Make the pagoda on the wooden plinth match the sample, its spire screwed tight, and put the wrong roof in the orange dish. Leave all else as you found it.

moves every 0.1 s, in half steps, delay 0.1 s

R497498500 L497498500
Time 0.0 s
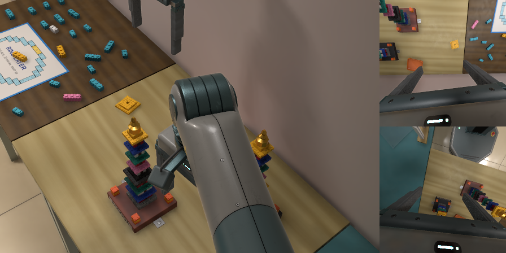C548 R509664347500600500429500571128e524612265 L486662464500600500429500571128e401609458

R497492500 L497494500
R497480500e502482504 L496480499e506486497
R497462500e502464504 L496462499e504468498
R496444499e502448504 L496444499e506452497
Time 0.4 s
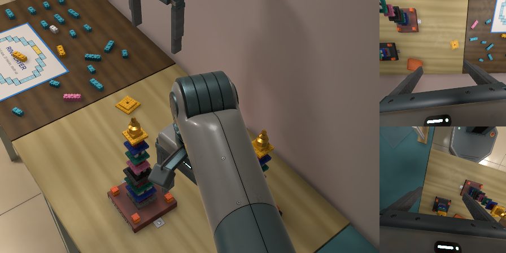C548 R509663347500600500429500571128e524612265 L486661464500600500429500571128e402608458

R496434499e500444506 L496434499e507446495
R497436500e500446506 L497436500e507448495
R497442500e502446504 L497440500e507450495
R497448500e502448504 L497448500e506452497
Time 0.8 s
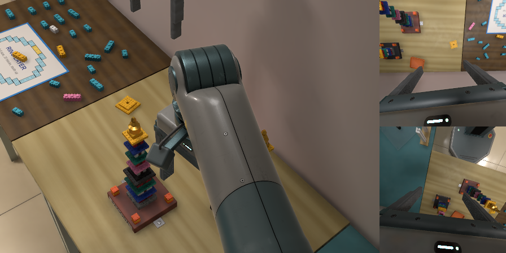C548 R509652347500600500429500571128e524602265 L485650464500600500429500571128e402599458

R497452500e502450504 L497454500e506454500
R497464500e503458503 L497464500e504462501
Re503476503
hold
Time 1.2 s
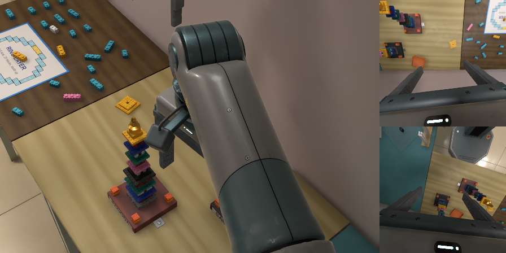C548 R509645347500600500429500571128e524593265 L486642464500600500429500571128e402590458

R497498500
hold
hold
hold
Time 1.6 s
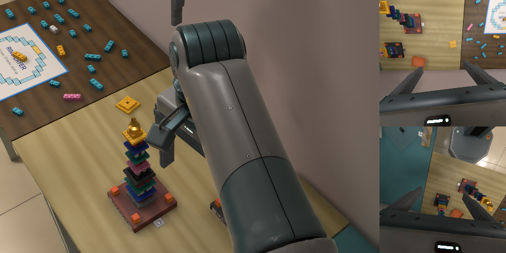C548 R509645347500600500429500571128e524592265 L486642464500600500429500571128e402589458

R494500500499502501500 L495498493500510500500
R493506502496506504500 L494500486500524500495
R490514505492514509500 L493502472500550500500
R488520508488522513497 L493502461499574499492
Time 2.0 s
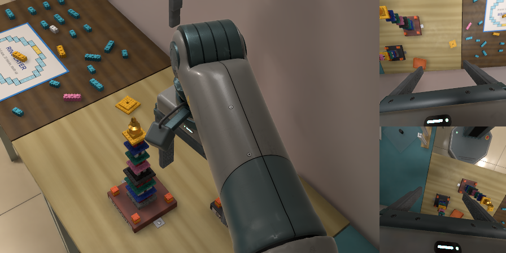C548 R509645347498600499431500572128e524592266 L485642463500600500435500576123e401589458

R482528511482528519500 L492502447499598499500e500508503
R481534512481532523497 L492504438500612500495e501508501
R479536514481534526500 L492504432500622500500e506510500
R478536515484534526500 L490504431500626500495e510514501
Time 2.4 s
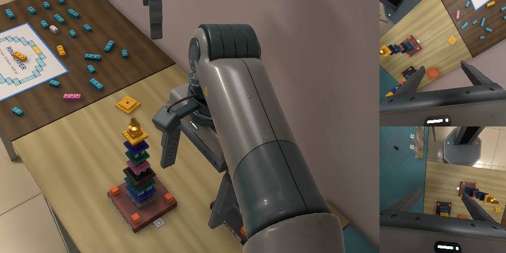C548 R506651349485598490444500583124e526593271 L485643454500600500489500599113e401590460

R478536515485534527500 L490504431500628500500e510518501
R477536516487534529497 L490504431500628500496e513518498
R477534516488534530500 L490504431499626501500e518520495
R477534519491534530500 L490504431499626501495e520518494
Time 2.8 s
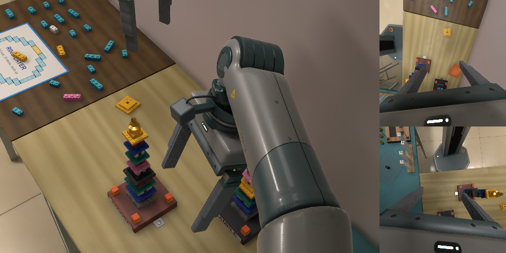C548 R503657352466593486462500593121e528596276 L484644441500600501561500579104e401592460

R478534521491536530500 L490506431499626501500e520520494
R478534521493536531497 L490506431500628500495e520520494
R478534521496536531500 L490504431499628499500e525520491
R478532523497534533500 L490504431499628499495e525522491
